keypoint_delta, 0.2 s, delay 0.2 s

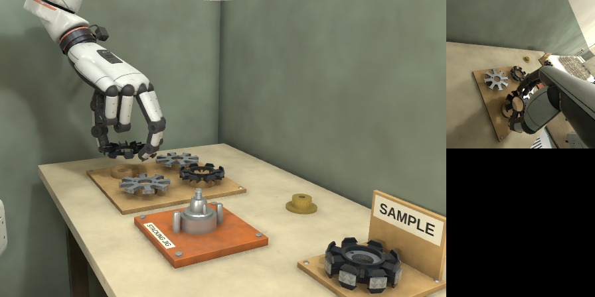R -178 221 842, 1 100 -1, 90 -1 -43, 78, tips 21 16 176, 34 115 178, 9 115 178, -14 58 81, -31 59 74. Camera 290, 1 26 97, 100 -2 0

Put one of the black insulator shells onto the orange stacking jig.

R544472432516499499483500501t501509500i500497499m500495499r499502498l500501499
